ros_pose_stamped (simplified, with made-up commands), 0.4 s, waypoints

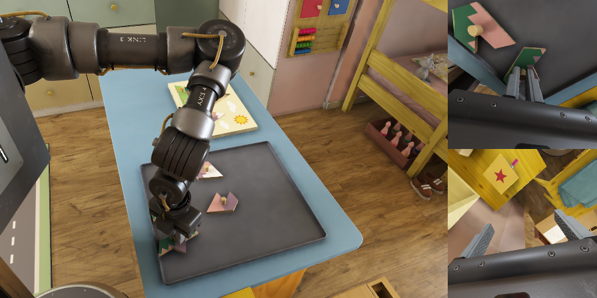R 416 -457 382, 0 0 -100, 0 100 0, 110. L 388 153 38, 0 0 -100, 88 -47 0, 11. Base. Camera 493 -246 731, -2 72 -70, 99 9 6
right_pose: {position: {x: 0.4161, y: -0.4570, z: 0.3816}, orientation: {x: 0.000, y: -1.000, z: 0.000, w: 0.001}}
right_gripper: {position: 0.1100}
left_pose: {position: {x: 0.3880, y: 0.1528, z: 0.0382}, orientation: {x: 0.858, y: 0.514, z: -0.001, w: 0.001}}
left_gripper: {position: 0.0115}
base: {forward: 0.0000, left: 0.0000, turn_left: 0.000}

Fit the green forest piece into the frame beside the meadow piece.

right_pose: {position: {x: 0.4159, y: -0.4572, z: 0.3816}, orientation: {x: 0.000, y: -1.000, z: 0.000, w: 0.000}}
left_pose: {position: {x: 0.3903, y: 0.1724, z: 0.0849}, orientation: {x: 0.846, y: 0.533, z: -0.001, w: 0.001}}
left_gripper: {position: 0.0005}
